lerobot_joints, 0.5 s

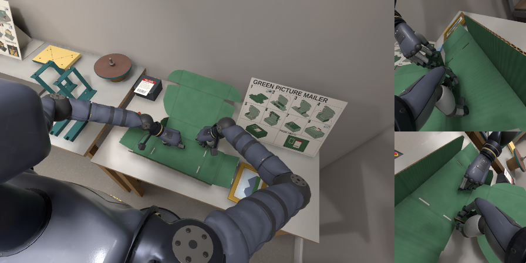R joints 59 42 -87 87 80 -51 -46, 510 -170 64, 9 -25 -96, 8 97 -24, 12, tips 16 44 122, 21 58 126, 5 84 129, -13 88 127, -30 84 110. L joints 59 24 -103 76 94 -21 -51, 483 -7 -1, 15 -8 -99, -3 100 -8, 22, tips 16 -21 105, 17 -73 108, 6 -44 74, -10 -40 66, -21 -39 60. Torso joints 810. Base. Camera 81 -221 885, 51 13 -85, 32 -95 4
{"right_j1.pos": 59.3, "right_j2.pos": 41.7, "right_j3.pos": -86.5, "right_j4.pos": 87.0, "right_j5.pos": 80.1, "right_j6.pos": -51.1, "right_j7.pos": -46.3, "right_grip.pos": 12, "right_thumb_x.pos": 16.1, "right_thumb_y.pos": 44.1, "right_thumb_z.pos": 121.8, "right_index_x.pos": 21.2, "right_index_y.pos": 57.8, "right_index_z.pos": 125.8, "right_middle_x.pos": 5.3, "right_middle_y.pos": 83.6, "right_middle_z.pos": 129.5, "right_ring_x.pos": -13.5, "right_ring_y.pos": 87.6, "right_ring_z.pos": 126.9, "right_little_x.pos": -29.8, "right_little_y.pos": 84.4, "right_little_z.pos": 110.1, "left_j1.pos": 58.8, "left_j2.pos": 23.7, "left_j3.pos": -103.3, "left_j4.pos": 76.4, "left_j5.pos": 94.2, "left_j6.pos": -21.1, "left_j7.pos": -51.5, "left_grip.pos": 23, "left_thumb_x.pos": 16.5, "left_thumb_y.pos": -20.9, "left_thumb_z.pos": 105.4, "left_index_x.pos": 16.6, "left_index_y.pos": -72.6, "left_index_z.pos": 107.5, "left_middle_x.pos": 6.1, "left_middle_y.pos": -43.6, "left_middle_z.pos": 74.1, "left_ring_x.pos": -9.7, "left_ring_y.pos": -39.9, "left_ring_z.pos": 66.1, "left_little_x.pos": -21.5, "left_little_y.pos": -38.9, "left_little_z.pos": 59.6, "t1.pos": 809.9, "forward.pos": 0.0, "left.pos": 0.0, "turn_left.pos": 0.0}

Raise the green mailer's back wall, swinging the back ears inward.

{"right_j1.pos": 54.7, "right_j2.pos": 42.7, "right_j3.pos": -88.5, "right_j4.pos": 89.8, "right_j5.pos": 72.8, "right_j6.pos": -45.3, "right_j7.pos": -43.0, "right_grip.pos": 0, "right_thumb_x.pos": 17.5, "right_thumb_y.pos": 60.5, "right_thumb_z.pos": 114.0, "right_index_x.pos": 20.3, "right_index_y.pos": 43.9, "right_index_z.pos": 120.6, "right_middle_x.pos": 5.2, "right_middle_y.pos": 83.8, "right_middle_z.pos": 129.5, "right_ring_x.pos": -13.5, "right_ring_y.pos": 87.8, "right_ring_z.pos": 126.9, "right_little_x.pos": -29.8, "right_little_y.pos": 84.5, "right_little_z.pos": 110.1, "left_j1.pos": 54.5, "left_j2.pos": 23.6, "left_j3.pos": -99.9, "left_j4.pos": 73.0, "left_j5.pos": 99.7, "left_j6.pos": -22.0, "left_j7.pos": -61.0, "left_grip.pos": 32, "left_thumb_x.pos": 20.3, "left_thumb_y.pos": -12.0, "left_thumb_z.pos": 106.8, "left_index_x.pos": 16.4, "left_index_y.pos": -72.7, "left_index_z.pos": 107.6, "left_middle_x.pos": 6.1, "left_middle_y.pos": -43.7, "left_middle_z.pos": 73.8, "left_ring_x.pos": -9.8, "left_ring_y.pos": -40.0, "left_ring_z.pos": 65.8, "left_little_x.pos": -21.4, "left_little_y.pos": -38.9, "left_little_z.pos": 59.7, "t1.pos": 808.4, "forward.pos": 0.0, "left.pos": 0.0, "turn_left.pos": 0.0}
